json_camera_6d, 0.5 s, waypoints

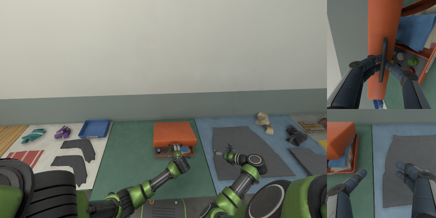R 418 294 783, 5 3 100, 99 -10 -5, 65, tips 0 -42 145, 12 40 147, -12 40 147. L 95 288 848, -4 -40 92, 2 92 40, 0, tips 0 9 145, 12 -3 145, -12 -3 145. Base. Camera 1017, 0 -67 -75
{"right": {"position": [0.418, 0.294, 0.783], "rotation": [-0.103, -0.994, 0.032, 0.993, -0.104, -0.051], "gripper": 0.065, "thumb": [0.000, -0.042, 0.145], "index": [0.012, 0.040, 0.147], "middle": [-0.012, 0.040, 0.147]}, "left": {"position": [0.095, 0.288, 0.848], "rotation": [0.999, -0.038, 0.026, 0.025, 0.916, 0.400], "gripper": 0.000, "thumb": [0.000, 0.009, 0.145], "index": [0.012, -0.003, 0.145], "middle": [-0.012, -0.003, 0.145]}, "base": [0.000, 0.000, 0.000]}

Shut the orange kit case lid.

{"right": {"position": [0.418, 0.294, 0.783], "rotation": [-0.103, -0.994, 0.039, 0.993, -0.105, -0.050], "gripper": 0.066, "thumb": [0.000, -0.042, 0.145], "index": [0.012, 0.040, 0.147], "middle": [-0.012, 0.040, 0.147]}, "left": {"position": [0.097, 0.305, 0.852], "rotation": [0.999, -0.038, 0.026, 0.024, 0.917, 0.397], "gripper": 0.000, "thumb": [0.000, 0.001, 0.141], "index": [0.012, 0.001, 0.143], "middle": [-0.012, -0.001, 0.143]}, "base": [0.000, -0.001, -0.001]}
